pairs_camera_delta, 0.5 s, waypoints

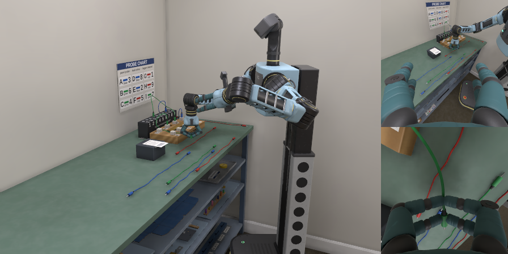R 4 63 1976, 0 96 29, 100 -2 5, 0, tips 19 -6 107, 19 5 107, -19 10 107, -19 -11 107. L 92 -86 1327, -31 14 94, 94 -9 32, 112, tips 19 66 131, 19 -66 131, -19 -66 131, -19 66 131. Base. Camera 685, 0 -96 -28

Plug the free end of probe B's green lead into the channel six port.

R: position x=-1 y=+1 z=-1 thumb thumb_x=+0 thumb_y=+8 thumb_z=-6 index index_x=+0 index_y=-12 index_z=-11 middle middle_x=+0 middle_y=-14 middle_z=-12 ring ring_x=+0 ring_y=+15 ring_z=-12 | L: position x=+0 y=+0 z=+0 thumb thumb_x=+0 thumb_y=+0 thumb_z=+0 | base forward=+0 left=+0 turn_left=+0.0
